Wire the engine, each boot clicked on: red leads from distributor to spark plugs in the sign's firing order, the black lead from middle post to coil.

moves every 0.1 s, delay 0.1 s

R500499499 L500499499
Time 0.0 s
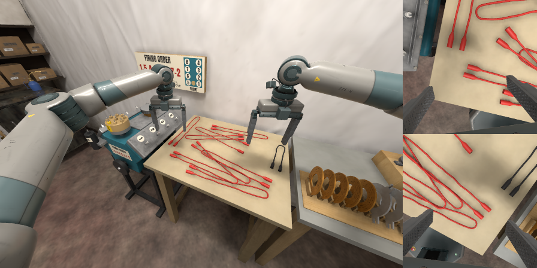C538 R564592353500600500600500496128e633535304 L461604392500600500600500496128e401548333 E502537

L498489498
L497474497501500500460
L491457491504502500460
L483444483508503499460
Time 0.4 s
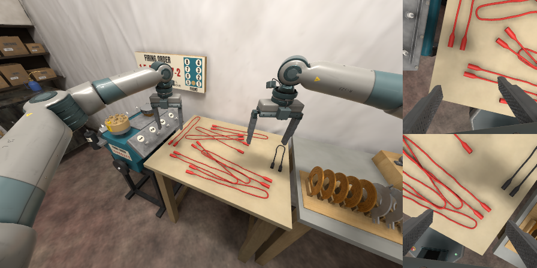C538 R564592353500600500600500496128e633535303 L460600392500600500600500496088e401547332 E502537

L473439473512505499468
L464440464516507498500e443474465
L458445458519508498500e435480457
L454449454521509497500
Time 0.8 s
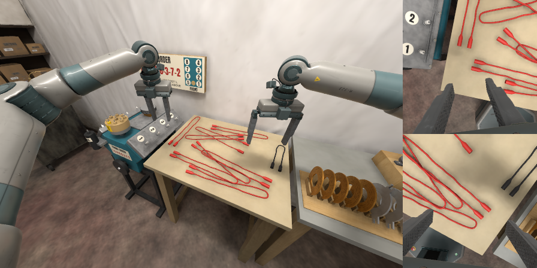C538 R564592353500600500600500496128e633535304 L451580383502599516599500489056e384537322 E502537

R499499499 L454453453521509497500
L455456454520509497500
L460461458517508497500
L466467464515507497500
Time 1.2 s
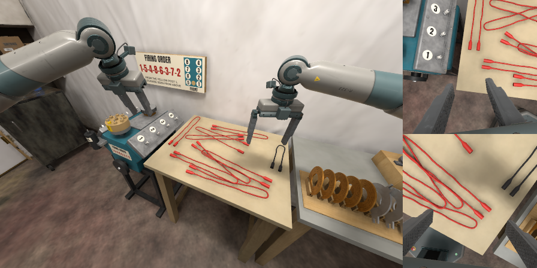C538 R564591353500600500600500496128e633535304 L437566369507592538598500480056e363535305 E502537

L477475474510506497500
L487485484
L495493493502502499500
hold
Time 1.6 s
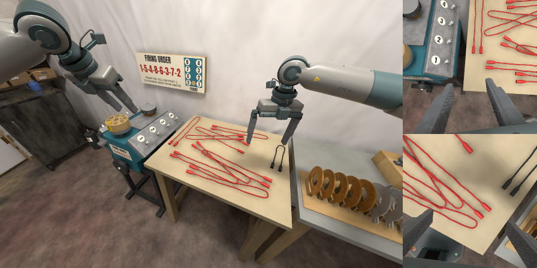C538 R564591353500600500600500496128e633535304 L431560363512588545597500475056e356536297 E502537

hold
L500499498
hold
hold
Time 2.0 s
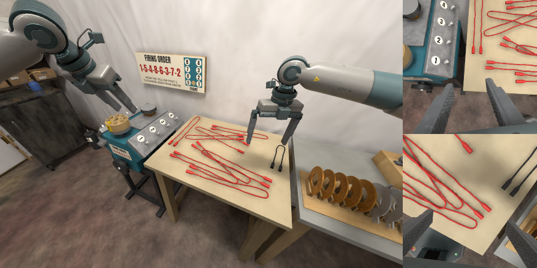C538 R564592353500600500600500496128e633535304 L431560363512588545597500475056e355536296 E502537

hold
L501498498
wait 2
L500499498
L500499498
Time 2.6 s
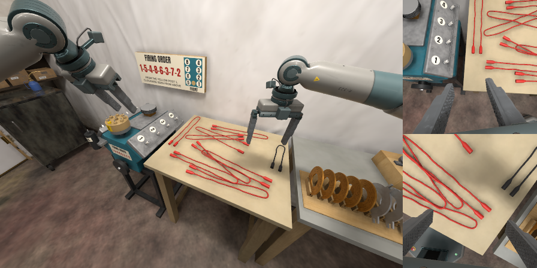C538 R564592353500600500600500496128e633535304 L431560363512588545597500475056e355536296 E502537

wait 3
R499499498
R497499498500501502500
R493500497500503504500
R489500497499504506500
R485500496499506509500e502503499
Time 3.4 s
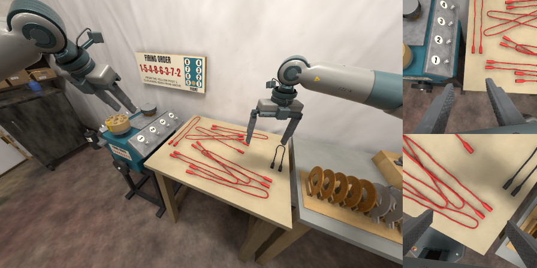C538 R563592353498600500600502494128e633536304 L431560362512588545597500475056e355536296 E502537

R480500495498508511500e503502498
R476499494497510514500e504503497
R471497493496512516500e506506496
R468495493495514519500e506505495
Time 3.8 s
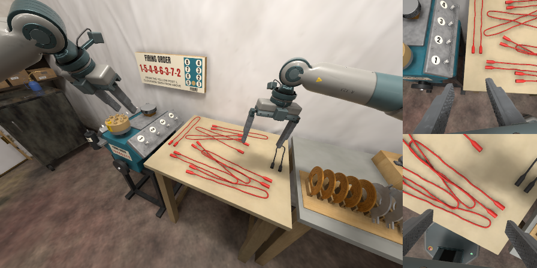C538 R557592352486599498598514486128e634537303 L431560362512588545597500475056e355536296 E502537

R464492493494516521500e507508495
R461488493493518523500e508509494
R458482493491521525500e509510493
R457477495489523527500e509508492
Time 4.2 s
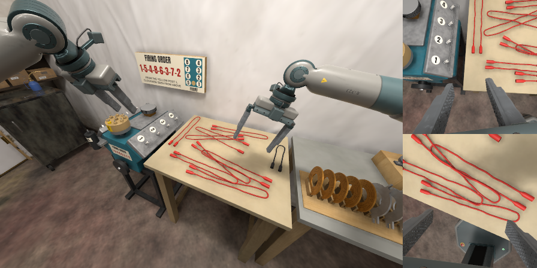C538 R545590350464593496589533468128e637539301 L431560362512588545597500475056e355536296 E502537

R456470497486525529500e510509491
R457464500484526531500e510510491
R459458503481528532500e511511490
R463452508478529534500e512512489
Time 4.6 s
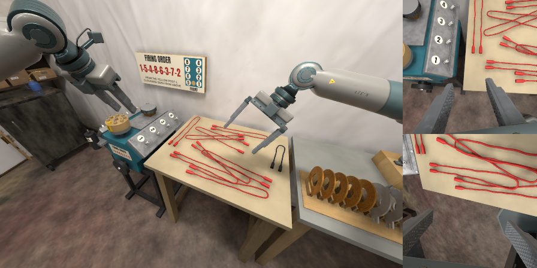C538 R532581349437578497563549441128e640541298 L431560363512588545597500475056e355536296 E502537

R468446513475531535500e511511489
R475440519473532537500e512511487
R484436525470533538500e513513486
R494434531467533539500e513514486
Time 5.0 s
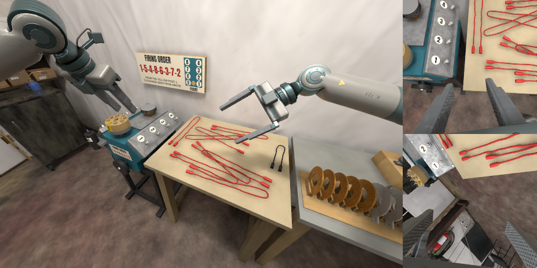C538 R521564354413549506520545413128e644543294 L431560363512588545597500475056e355536296 E502537

R504435537464533541500e512512486
R514439541460532542500e512511485
R521448543456531543500e511511486
R524463541454527541500e509508488
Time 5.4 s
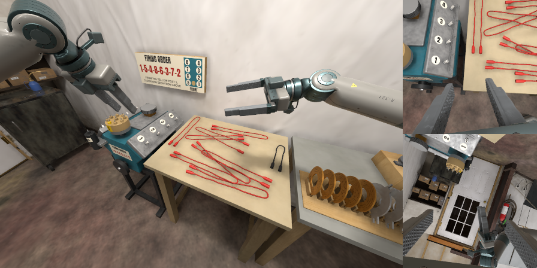C538 R522545365405516526475506403128e648546289 L431560363512588545597500475056e355536296 E502537

R523482535453523537500e507507491
R519502529453518532500e504504495
R516516524453516528500e503501496
R514527521453515526500e501500498
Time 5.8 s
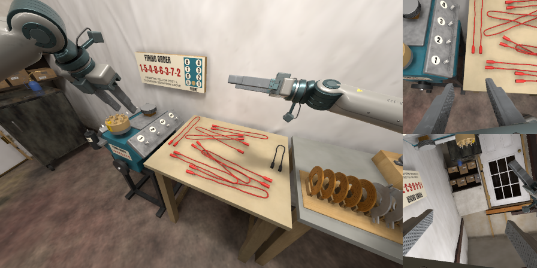C538 R529539376411497546462447424128e650547286 L431560363512588545597500475056e355536296 E502537

R515530520453516525500
R517525519453517525500
R519511518454518527500e500486497
R521493516454519530500e499482497
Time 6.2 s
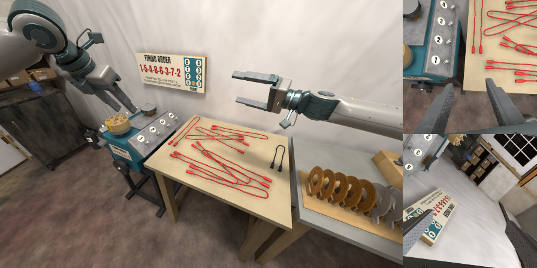C538 R534547383421502561473409468128e650545285 L431560363512588545597500475056e355536296 E502537

R522475513455520533500e499479496
R522463508456521535500
R523461504456523536500
R526469500456524536500
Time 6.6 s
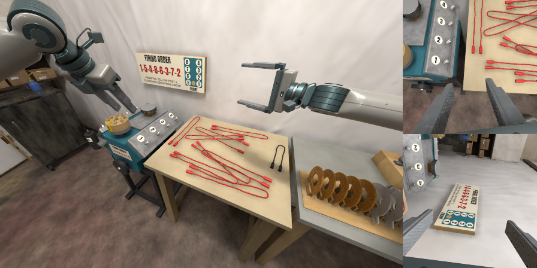C538 R540542387432508573501401512128e650541283 L431560363512588545597500475056e355536296 E502537

R530485497456526533500
R534502495457527529500
R537516493459528524500
R538526490462527520500
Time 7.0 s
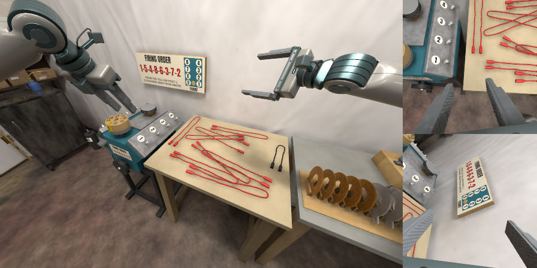C538 R550536388450526583548429551128e650533281 L431560363512588545597500475056e355536296 E502537

R537530485464527517500
R535532480466526515500
R533530475468525512500
R530528472470524510500
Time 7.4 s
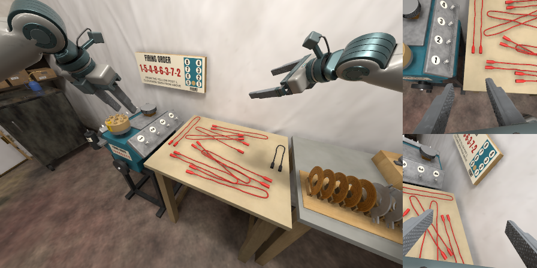C538 R561545383466550580574462555128e650531280 L431560363512588545597500475056e355536296 E502537

R527525469472523508500
R525522467475522507500
R522520467477520506500
R520516467479518505500e499498501
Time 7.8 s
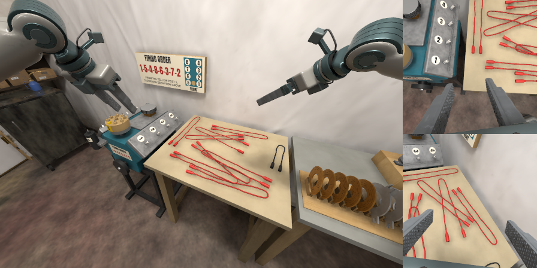C538 R570554374479569569589485543128e650528278 L431560363512588545597500475056e355536296 E502537

R518514468481516503500
R516511470483514502500
R514509473485513501500
R512506476488511501500
